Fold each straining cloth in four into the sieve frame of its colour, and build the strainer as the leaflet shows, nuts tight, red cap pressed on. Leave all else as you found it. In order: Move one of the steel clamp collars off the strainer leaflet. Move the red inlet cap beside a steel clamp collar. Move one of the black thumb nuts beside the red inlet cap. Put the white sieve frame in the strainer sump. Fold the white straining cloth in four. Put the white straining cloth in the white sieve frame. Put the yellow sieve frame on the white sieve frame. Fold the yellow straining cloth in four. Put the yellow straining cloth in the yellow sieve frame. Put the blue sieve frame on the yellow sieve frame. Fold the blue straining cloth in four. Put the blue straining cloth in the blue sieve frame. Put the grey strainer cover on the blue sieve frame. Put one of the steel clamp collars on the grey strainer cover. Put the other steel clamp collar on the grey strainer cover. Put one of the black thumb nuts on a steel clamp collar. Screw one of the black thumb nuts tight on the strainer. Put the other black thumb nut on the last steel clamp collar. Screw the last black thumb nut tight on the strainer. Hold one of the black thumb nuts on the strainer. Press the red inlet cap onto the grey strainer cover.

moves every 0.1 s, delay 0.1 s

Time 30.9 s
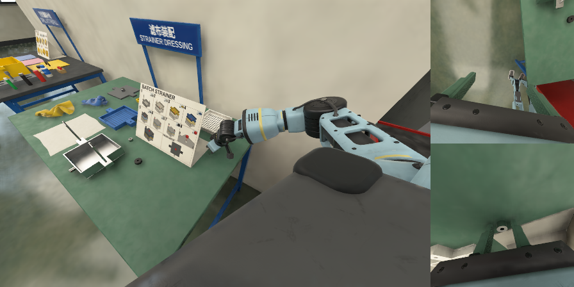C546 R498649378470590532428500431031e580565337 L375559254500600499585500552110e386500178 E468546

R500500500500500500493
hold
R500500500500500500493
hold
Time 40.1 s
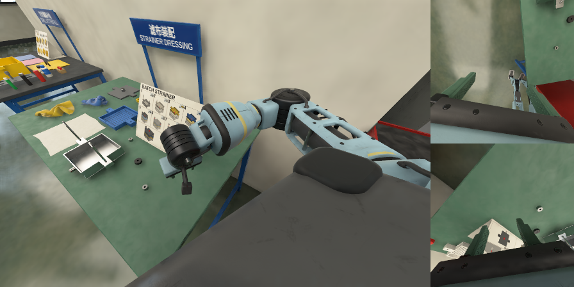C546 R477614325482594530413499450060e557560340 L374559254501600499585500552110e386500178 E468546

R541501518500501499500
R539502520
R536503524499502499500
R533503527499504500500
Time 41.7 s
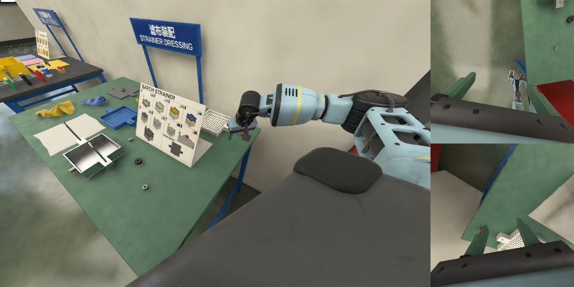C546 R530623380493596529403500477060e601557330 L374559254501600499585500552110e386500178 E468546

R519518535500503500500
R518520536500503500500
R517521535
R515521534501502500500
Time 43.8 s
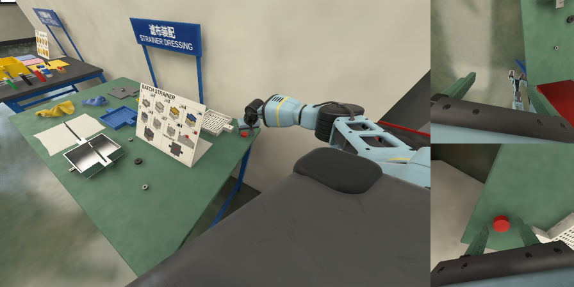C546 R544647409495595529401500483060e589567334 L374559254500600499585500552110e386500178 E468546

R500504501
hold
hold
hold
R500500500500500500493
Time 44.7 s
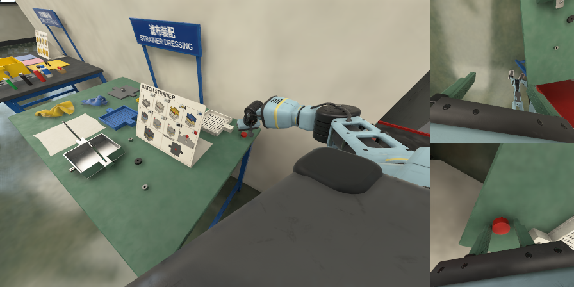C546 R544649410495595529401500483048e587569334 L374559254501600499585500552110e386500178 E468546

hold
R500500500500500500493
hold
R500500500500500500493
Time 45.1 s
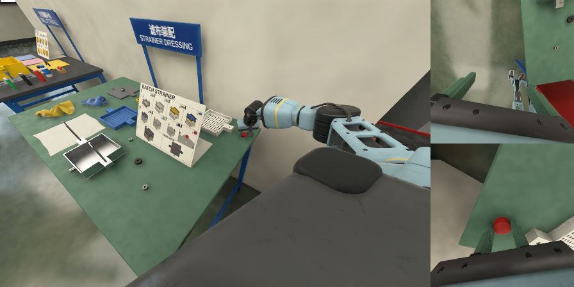C546 R544649410495595529401500483035e587569334 L374559254501600499585500552110e386500178 E468546

hold
R500500500500500500493
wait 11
R499495496
R498488492
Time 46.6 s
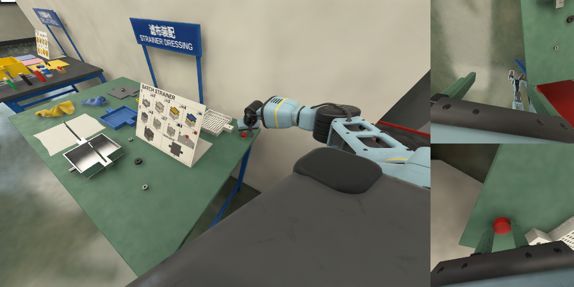C546 R544648409495595529401500483035e587569334 L374559254501600499585500552110e386500178 E468546

R496480487
R494476482
R490477476500499499500
R485481471500498499500
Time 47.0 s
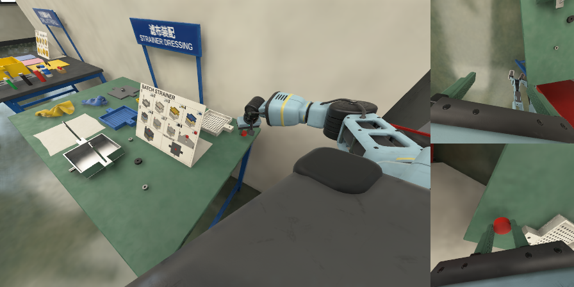C546 R542640403495595530401500483035e593565332 L374559254501600499585500552110e386500178 E468546

R479488467500496500500
R475495464499495501500e506493498
R474499463499494500500e501496500
R473499463499494500500
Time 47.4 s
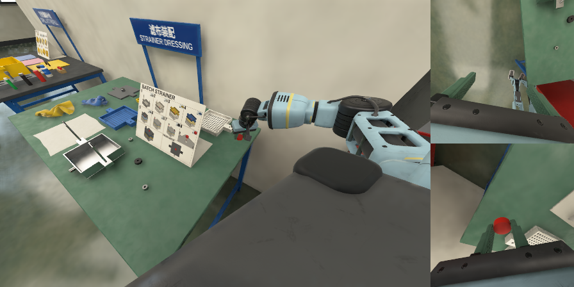C546 R533635388493595530403500477035e598561331 L374559254501600499585500552110e386500178 E468546

R473500463500494500500
R474500463500494500500
R474500463499494500500
R473499463499494500500
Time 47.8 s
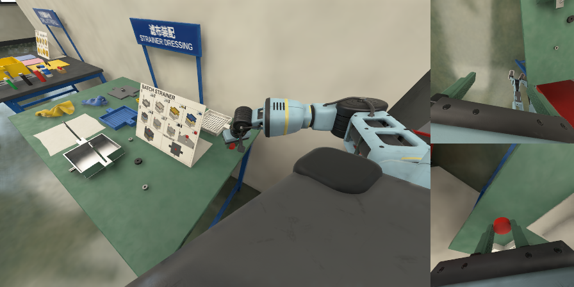C546 R520635370491595528406500467035e596562332 L374559254501600499585500552110e386500178 E468546

R473500463500494500500
R473500463500494500500
R474500462500494500500
R474499463500494500500e479503507
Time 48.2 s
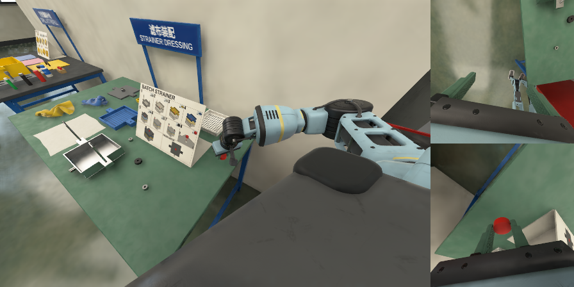C546 R509635356488595528408501460035e591564333 L374559254500600499585500552110e386500178 E468546

R472500464499494500500
R471500466499495500500
R469501468500495500500
R466501471500496500500
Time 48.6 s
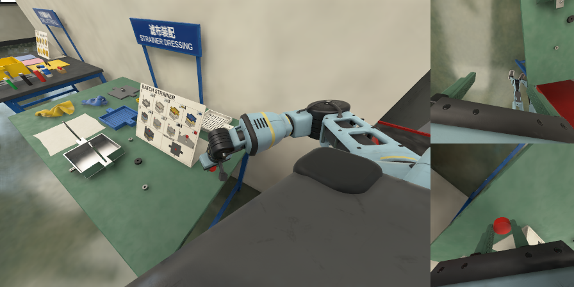C546 R495635339486595526413500452035e577568337 L374559254500600499585500552110e386500178 E468546

R463502474500496500500
R461503477500497500500
R460504479500497500500
R460504479500497500500
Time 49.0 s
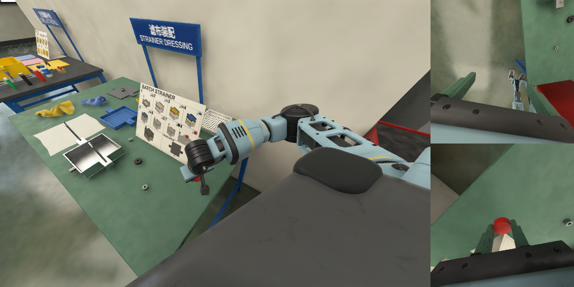C546 R478636328485596525415501447035e559572338 L374559254500600499585500552110e386500178 E468546

R460504479500497501500
R460504479500497501500
R462505481500497500500
R466508483500498500500
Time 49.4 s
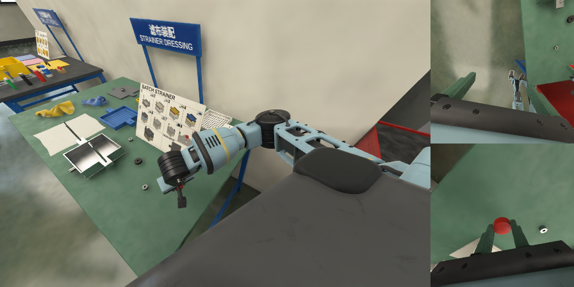C546 R461638319484596525417501444035e541575334 L374559254500600499585500552110e386500178 E468546

R478516488
R491521495500499501500
R498519499
R500513500
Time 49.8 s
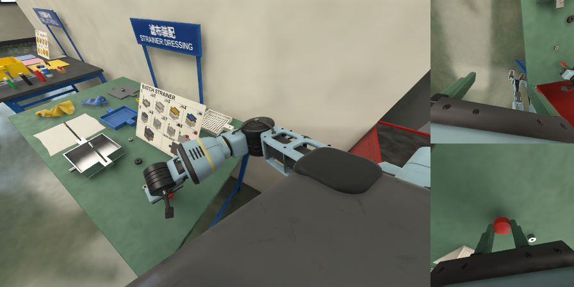C546 R455645316483596524418500443035e535578332 L374559254500600499585500552110e386500178 E468546

R500507500
R500502500
hold
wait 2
R500502500
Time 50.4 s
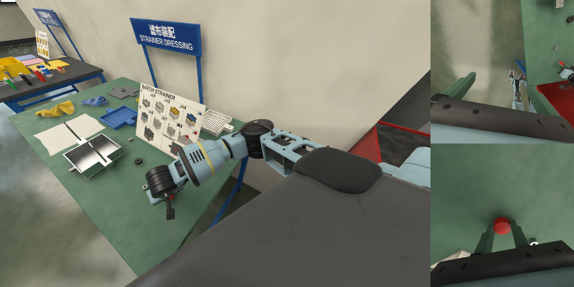C546 R455647316483595524418500442035e535580331 L374559254500600499585500552110e386500178 E468546

R500503500
R500504500
R500504500
R500504500
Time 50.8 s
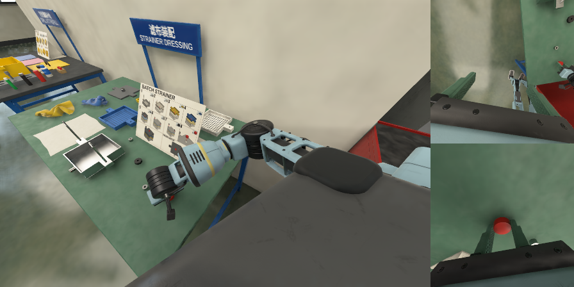C546 R455649316483595524418500442035e535581331 L374559254501600499585500552110e386500178 E468546

R500500500
hold
hold
hold
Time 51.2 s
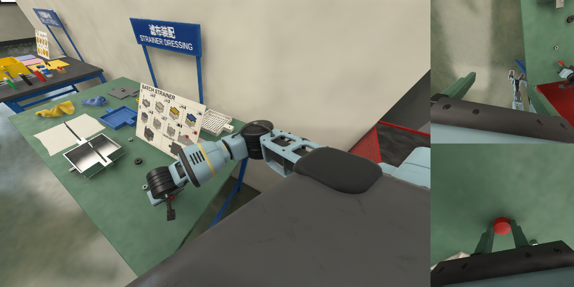C546 R455649316483595524418500442035e535581331 L374559254501600499585500552110e386500178 E468546

hold
hold
R500500500500500500523
hold
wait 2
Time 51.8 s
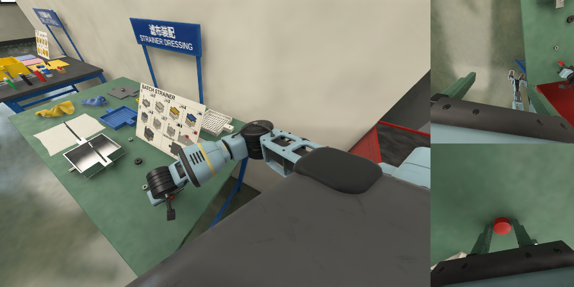C546 R455649316483595524418500442058e535581331 L374559254500600499585500552110e386500178 E468546

hold
hold
R500493500
R500484500
R501473500
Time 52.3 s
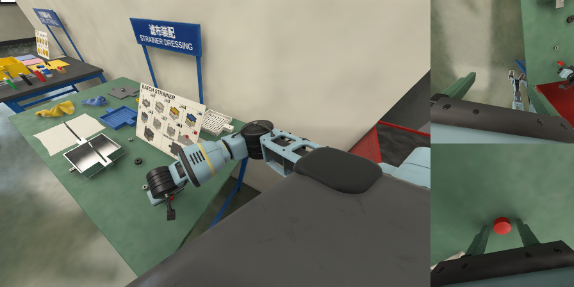C546 R455648316483595524418500442058e535580331 L374559254501600499585500552110e386500178 E468546

R501466499500500499500
R500458500499500499500
R499453501498501499500
R498451503498501498500
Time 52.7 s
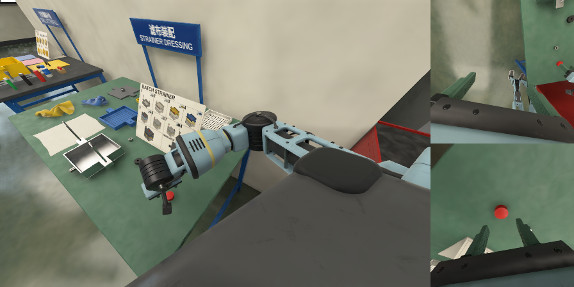C546 R455630316483596524418500443058e535570334 L374559254501600499585500552110e386500178 E468546

R497451503497501497500
R497451504496501497500
R497451504496501497500
R497451504497501498500
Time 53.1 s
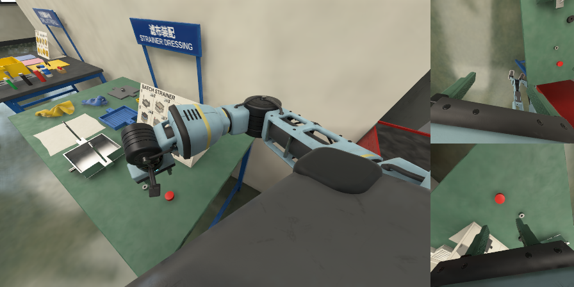C546 R454609318487597519417500444058e532558336 L374559254501600499585500552110e386500178 E468546

R497451503497501498500
R497451503497501497500
R497451504497502497500e493464497
R497451504496502498500e497456496
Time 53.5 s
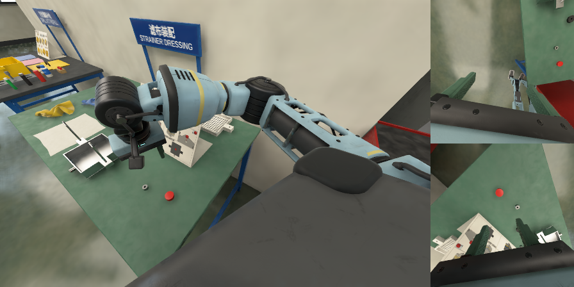C546 R453590319490598515416500445058e530550335 L374559254500600499585500552110e386500178 E468546

R497452503496501498500e496457493
R497459503497501498500e496466492
R498467502498501498500e498470492
R499477502e497477493
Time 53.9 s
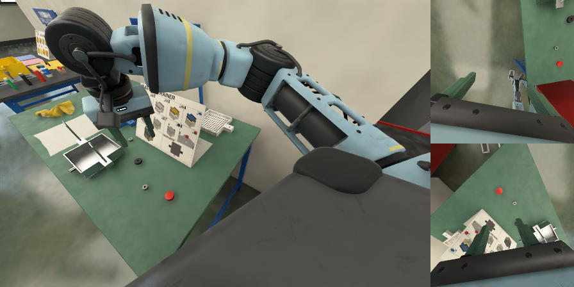C546 R451568321494599510415500447058e528529332 L374559254500600499585500552110e386501178 E468546

R499484502499500499500
R499493501
hold
R500500500
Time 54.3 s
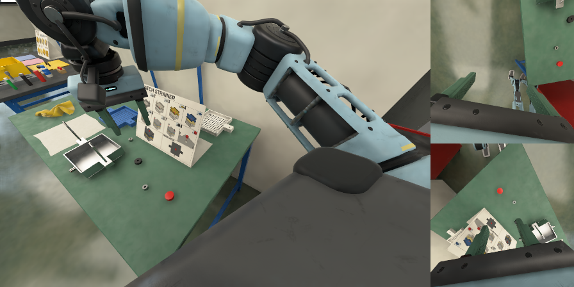C546 R451562321495600508415501447058e527526331 L374559254500600499585500552110e386500178 E468546

hold
B500499499
B500495492
B501488480
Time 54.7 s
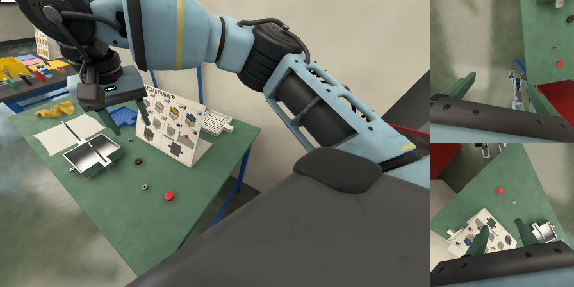C546 R451562321495600509415501447058e527526331 L374559254501600499585500552110e386500178 E468546

B502480467
B502474457
B502471451
B502471451
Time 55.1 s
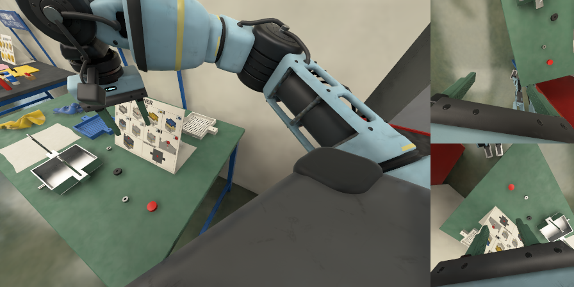C546 R451562321495600509415501447058e527526330 L374559254501600499585500552110e386500178 E468546

B502474457
B501479467
B501487479
B502495490
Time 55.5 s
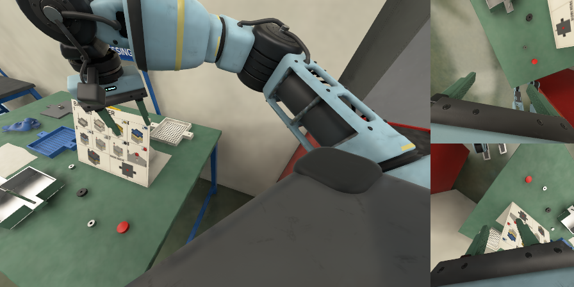C546 R451562321495600508415500447058e526526330 L374559254500600499585500552110e385500178 E468546

B510495489
B523487477
B535478463
B542472455
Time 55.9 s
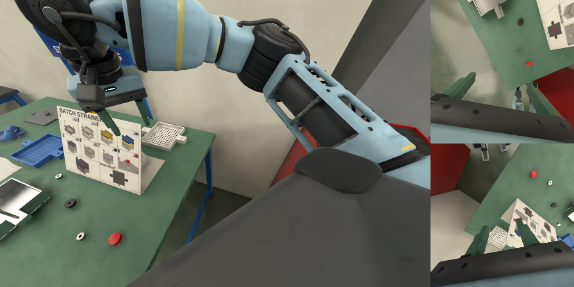C546 R451562322495599509415501447058e528526332 L374559254501600500585499552110e386501180 E468546

B544470453
B540473457
B531480466
B518489480
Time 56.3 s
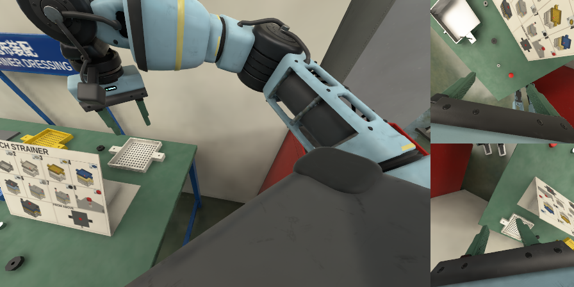C547 R451562321495600508415500447058e527526329 L374559254500600499585500552110e386500177 E468546

hold
hold
hold
hold
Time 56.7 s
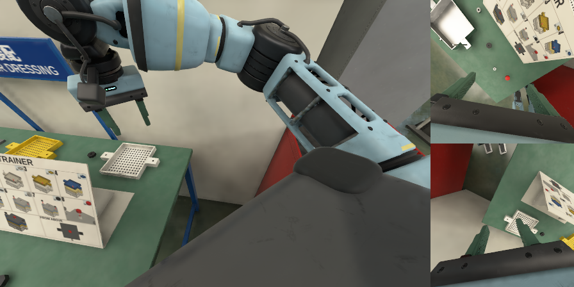C546 R451562321495600509415501447058e527526331 L374559254500600499585500552110e386500179 E468546

hold
hold
hold
hold
